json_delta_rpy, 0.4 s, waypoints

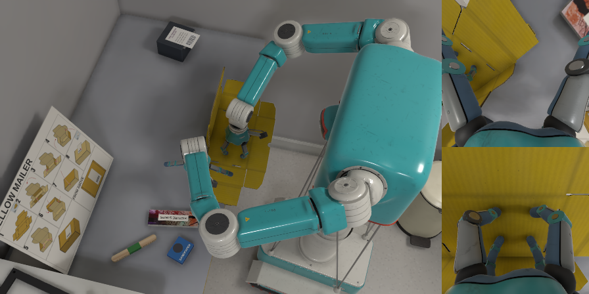R 410 -4 815, 1 0 -100, 58 81 1, 65, tips 0 -39 123, 39 0 123, 0 39 124, -39 0 124. L 477 169 892, 4 -20 -98, -19 96 -21, 126, tips 0 105 99, 104 0 100, 0 -105 100, -104 0 100. Base. Camera 168 848 2283, 17 -49 -86, -93 -36 2

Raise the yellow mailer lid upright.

{"right": {"position": {"x": -0.7, "y": -1.1, "z": -9.2}, "rotation": {"roll": -0.2, "pitch": 0.5, "yaw": -0.1}, "grip": 0.54, "thumb": {"thumb_x": 0.0, "thumb_y": -0.9, "thumb_z": 0.1}, "index": {"index_x": 3.7, "index_y": 0.0, "index_z": 0.9}, "middle": {"middle_x": 0.0, "middle_y": 3.2, "middle_z": 1.2}, "ring": {"ring_x": -1.2, "ring_y": 0.0, "ring_z": 1.2}}, "left": {"position": {"x": 39.6, "y": 5.2, "z": -15.2}, "rotation": {"roll": -0.2, "pitch": 0.2, "yaw": -0.4}, "thumb": {"thumb_x": 0.0, "thumb_y": 0.4, "thumb_z": 0.1}, "index": {"index_x": 0.5, "index_y": 0.0, "index_z": -1.4}, "middle": {"middle_x": 0.0, "middle_y": -7.1, "middle_z": -11.1}, "ring": {"ring_x": -0.9, "ring_y": 0.0, "ring_z": -1.6}}, "base": {"forward": -0.4, "left": 0.0, "turn_left": 0.0}}
